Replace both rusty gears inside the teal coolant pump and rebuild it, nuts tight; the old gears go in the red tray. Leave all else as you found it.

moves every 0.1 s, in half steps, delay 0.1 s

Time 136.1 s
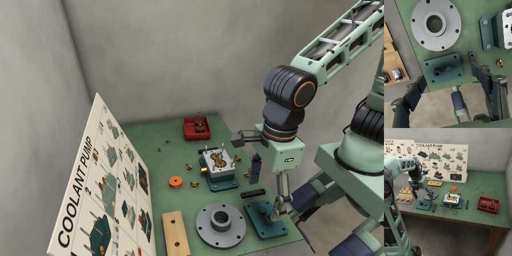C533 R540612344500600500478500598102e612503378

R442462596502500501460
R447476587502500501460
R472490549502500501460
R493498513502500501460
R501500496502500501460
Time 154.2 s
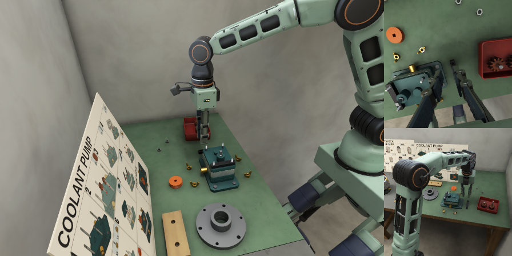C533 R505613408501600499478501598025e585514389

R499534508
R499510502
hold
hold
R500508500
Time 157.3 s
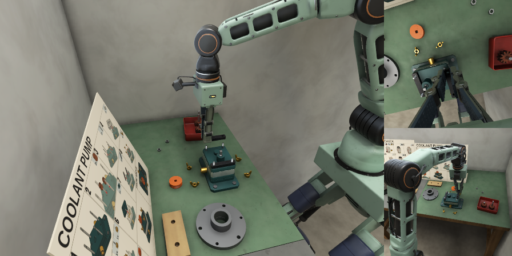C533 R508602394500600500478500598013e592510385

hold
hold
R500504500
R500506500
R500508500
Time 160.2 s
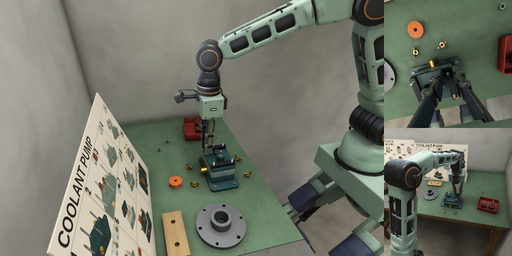C533 R508610393500600500478500598022e591511385

R500458500
R500436500
R508430496501500498496
R545458482501492498500
R585502465500482500500
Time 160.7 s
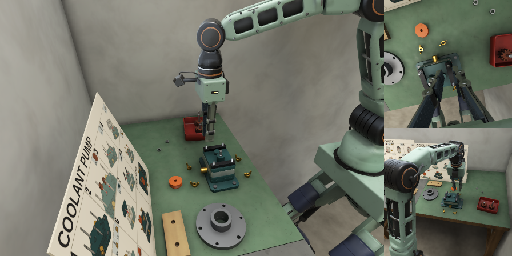C533 R510597393500600500478500597022e594509386

R605536455500478500500
R607558456500480500500
R595576462501480498500
R577582470499480497500
R543570481499488497500
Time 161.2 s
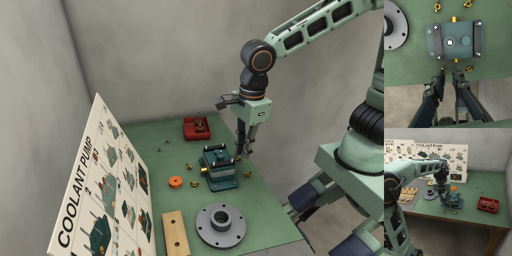C533 R537611382499600500459499591018e615502387

R513550494
R500526500
hold
hold
hold
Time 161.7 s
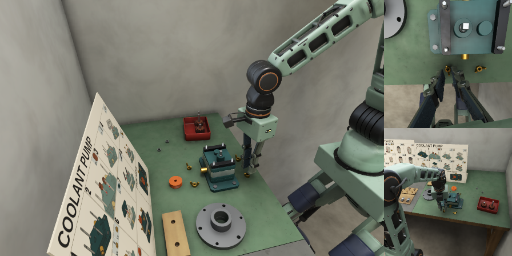C533 R540620380500600500456500590018e613502386

R500510500500496500500
R501518498500494500500
R499522497
R500518500
R500510500
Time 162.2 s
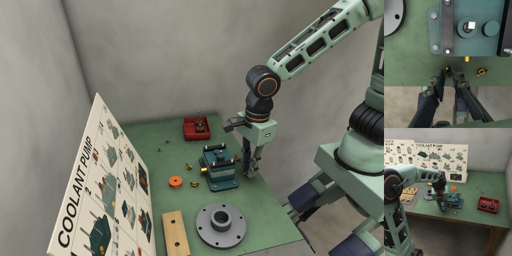C533 R540624380500600500454500589018e612503386

hold
R500500500
R500500500500500500482
hold
hold
hold
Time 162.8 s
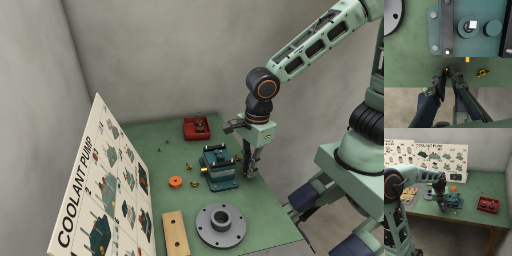C533 R540624380500600500454500589008e611503386

hold
hold
hold
hold
R500496500
R500488500500492500500
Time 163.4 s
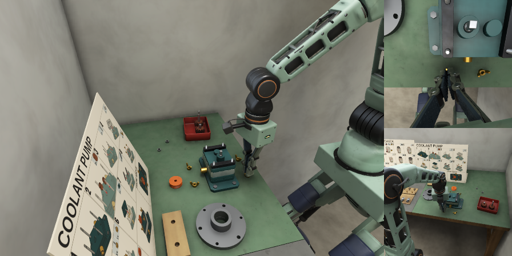C533 R540624380500600500454500589003e611503386

R498466499500454500500
R494446500500416500500
R486426497500396500500
R475418493500392500500
R457424489502392501500
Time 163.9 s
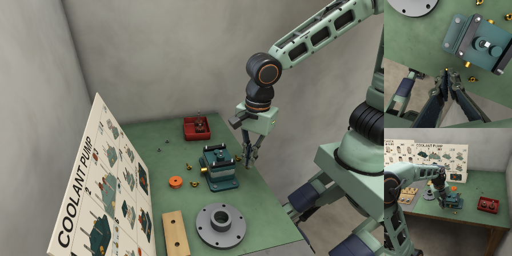C533 R538613380500600500415500553002e616502388

R445440487502392501500
R449472488501392498500
R461500490500400500500
R479510494499436502500
hold
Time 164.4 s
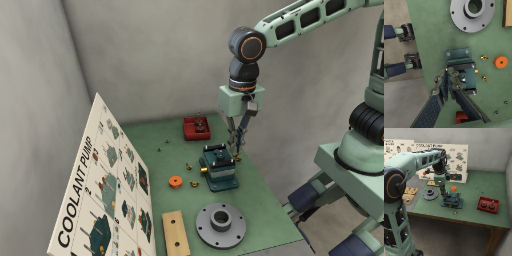C533 R527601377501600500409500458003e609503387

hold
R500500500500500500500
hold
hold
R500504500500494500500
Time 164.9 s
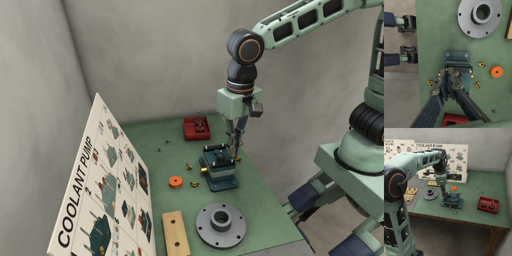C533 R526602377500600500414500449003e609504387

R500508500500486500500
R500508500500474500500
R500506500500466500500
R500504500500462500500
R500506500500464500500
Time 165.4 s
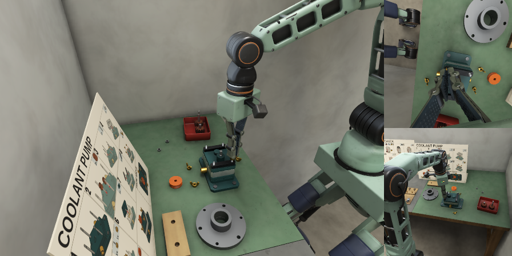C533 R526603377500600500425500434003e608504387

R500508500500480500500
R500512500500494500500
hold
R500506500
hold
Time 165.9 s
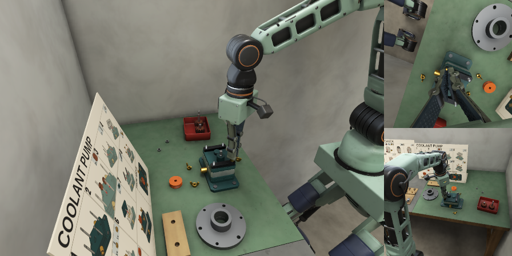C533 R526604377500600500437500422002e607504387

hold
R500506500500550500500
R500506500500600500500
R500506500500620500500
R500506500500622500500
R500506500501620498500
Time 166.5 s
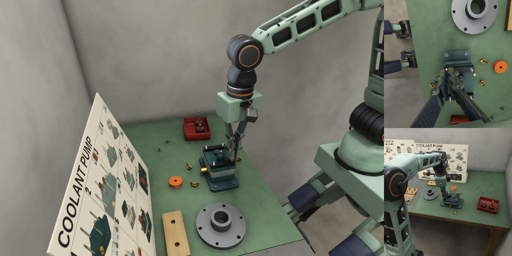C533 R526604377499600500405499470002e608504386

R500506500501620498500
R502506501500620500500e501500485
R502504501500620500500
R502500501498620499500
R502496501498614499500
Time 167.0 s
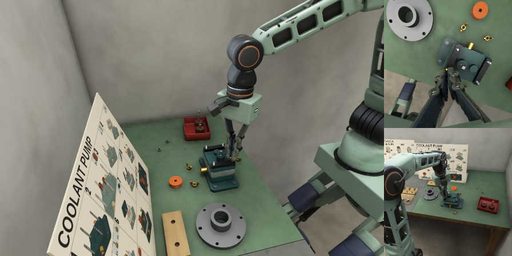C533 R526604377500600501431499572002e608504384

R502494501500572500500
R502494501500526500500
hold
hold
R502494501500502500510
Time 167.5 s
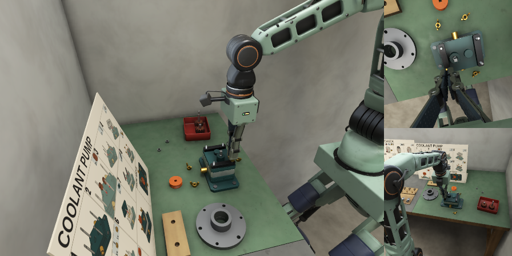C533 R526605377500600500478500598003e608504383

R502494501500502500506
hold
hold
R500496500
R500488500
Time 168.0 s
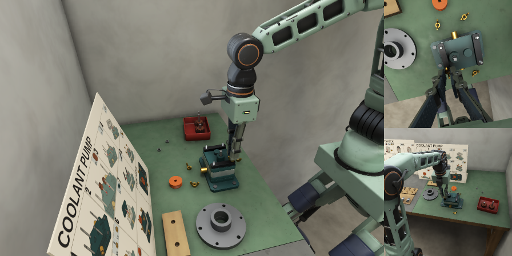C533 R526604377500600500479500598012e608504383

R500484506
R501484522
R499488533500500500488
R500494536
R511510523500498500500
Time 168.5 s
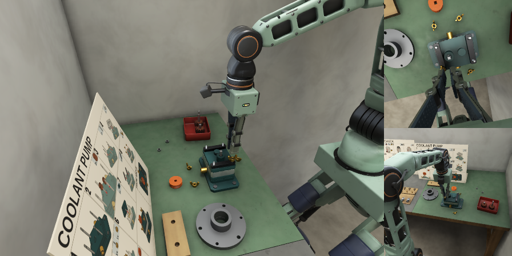C533 R526600381500600500479500598012e610503384

R531528503500496500500
R537528475500496500500
R527514448500494500500
R503504437500494500500
R472502441500494500500
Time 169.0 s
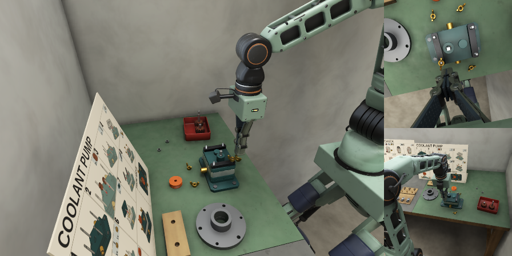C533 R532605379500600500475500597000e614502385

R448500468500494500500
R439500499500494500500
R458490528500496500500
R490474539500496500500
R515470548499494502500
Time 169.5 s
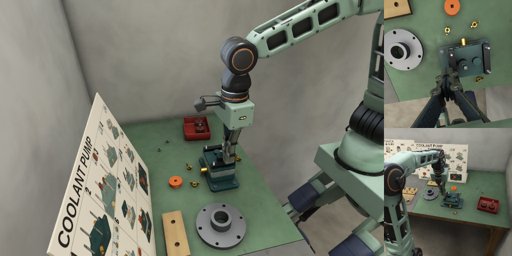C533 R522604373500600500470500596000e604505381

R527482556499494502500
R535506544500494500500
R542526513500494500500
R538528477500494500500
R529516449
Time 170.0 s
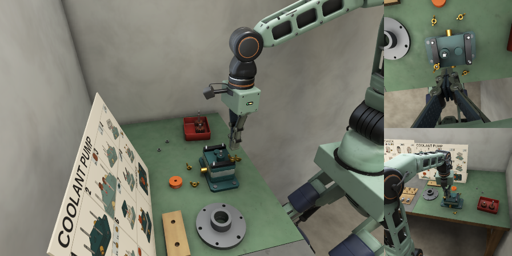C533 R529603383499600500465500594000e612503386

R503504439501496498500
R471500445501494498500
R448500468500494500500
R439500497500494500500
R458492528500494500500
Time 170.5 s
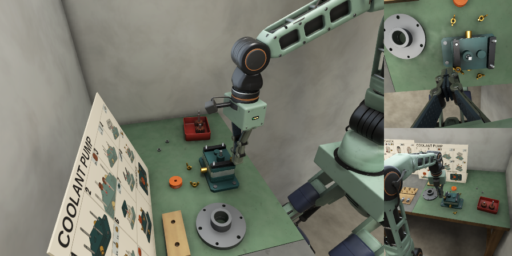C533 R528605371500600500461500592000e608504382

R488474538499494502500
R515470548499496502500
R529484555499494502500
R533508544500494500500
R542526513500494500500
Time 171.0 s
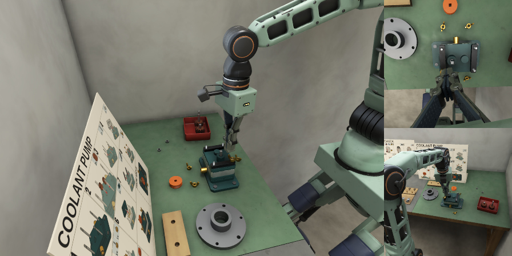C533 R525600381500600500456500590000e608504385

R540528478
R529514449501496498500
R503504439501494498500
R471502445500494500500
R448500468500494500500
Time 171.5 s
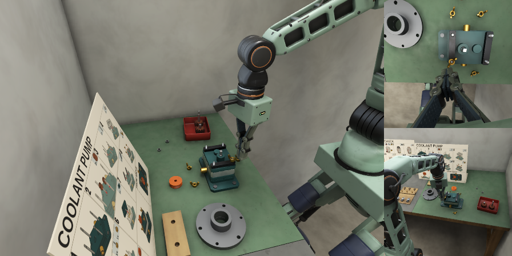C533 R532605375500600500451500587000e613502385

R439500499500494500500
R456492527500494500500
R488474538499494502500
R515470548499494502500
R529482555499494502500
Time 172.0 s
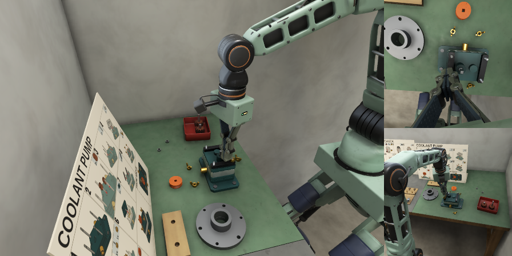C533 R521604374501600501447500585000e604505383

R533506544500494500500
R542526513
R540530478500496500500
R529516449500494500500
R503504439501494498500
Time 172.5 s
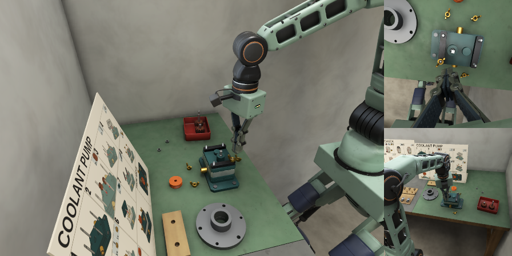C533 R530604383500600500443500582000e613502386

R472500443501494498500
R448500467500494500500
R441500500500494500500
R456492527500494500500
R486474538499494502500
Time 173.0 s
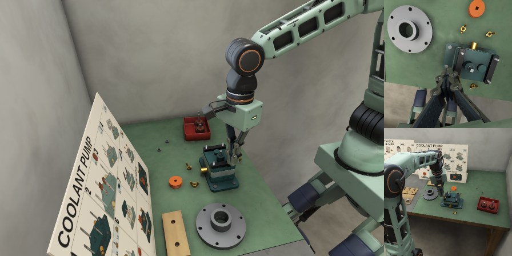C533 R524605371501600501438500578000e605505382

R515470546499494502500
R530484558499496502500
R535508544500496500500
R542526513500494500500
R539528476500494500500
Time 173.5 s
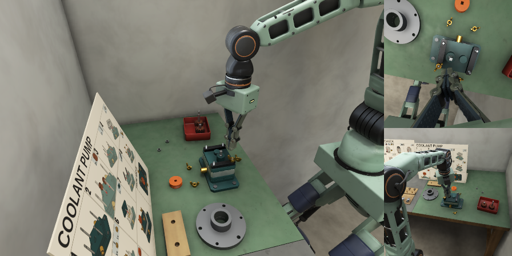C533 R527601384500600500434500575000e610503386

R527514448500494500500
R503504439501494498500
R471500445501494498500
R448502467500494500500
R441502500500494500500
